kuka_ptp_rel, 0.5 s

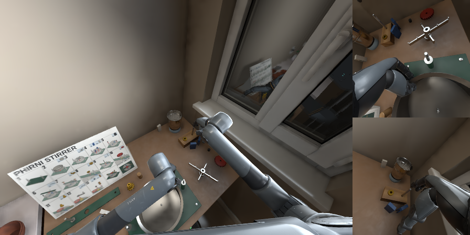R joints 7 32 -26 121 15 -76 30, 531 -169 206, 1 1 -100, 98 18 1, 96, tips 17 -13 122, 29 106 123, 6 107 125, -18 107 121. L joints 1 23 -56 120 8 -91 32, 319 24 90, -38 19 -90, -79 44 43, 0, tips 18 -40 123, 24 -57 124, 6 -57 125, -13 -50 121. Torso joints 759. Base. Head -4 46. Camera 131 -6 755, 69 -5 -72, -7 -100 0

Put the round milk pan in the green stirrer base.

R: PTP_REL {A1 0.11, A2 -0.04, A3 -0.03, A4 -0.14, A5 0.03, A6 -0.01, A7 -0.01}
L: PTP_REL {A1 -0.72, A2 0.60, A3 -0.54, A4 -1.32, A5 -1.04, A6 3.00, A7 0.05}
L: GRIP(0.0)
L: SET_thumb({thumb_x -2.9, thumb_y 25.8, thumb_z 11.2})
L: SET_index({index_x 1.1, index_y -14.8, index_z 6.1})
L: SET_middle({middle_x 0.0, middle_y -14.9, middle_z 6.7})
L: SET_ring({ring_x 0.0, ring_y -0.5, ring_z -0.4})
